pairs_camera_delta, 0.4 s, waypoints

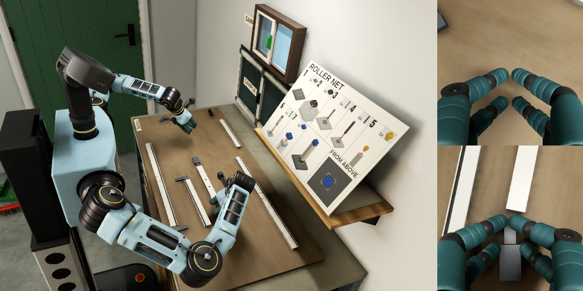R 8 224 1208, -30 47 83, 84 -28 47, 0, tips 19 -10 128, 19 6 127, -19 18 131, -19 -18 131. L -136 -80 1499, 28 52 81, 72 45 -54, 2, tips 19 9 131, 19 -9 131, -19 -10 131, -19 10 131. Base. Camera 937, 6 -80 -60

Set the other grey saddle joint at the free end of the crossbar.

R: position x=-2 y=+1 z=+6 rotation rx=+0.0 ry=+0.1 rz=+0.0 grip=-1 thumb thumb_x=+0 thumb_y=-1 thumb_z=+0 index index_x=+0 index_y=+0 index_z=+0 middle middle_x=+0 middle_y=-13 middle_z=-4 ring ring_x=+0 ring_y=+13 ring_z=-4 | L: position x=+0 y=+0 z=+1 grip=+1 thumb thumb_x=+0 thumb_y=+0 thumb_z=+0 index index_x=+0 index_y=+0 index_z=+0 middle middle_x=+0 middle_y=+0 middle_z=+0 ring ring_x=+0 ring_y=+0 ring_z=+0 | base forward=+0 left=+0 turn_left=+0.0
